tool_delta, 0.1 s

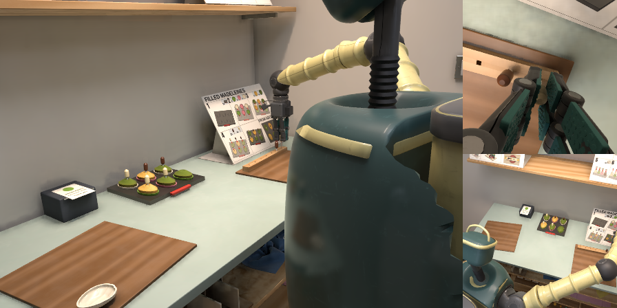R 188 434 1651, 0 100 0, 57 0 82, 10. Base. Camera 514, -1 29 96, 100 5 0

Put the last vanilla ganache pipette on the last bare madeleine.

R504487463500500500498 B500500500
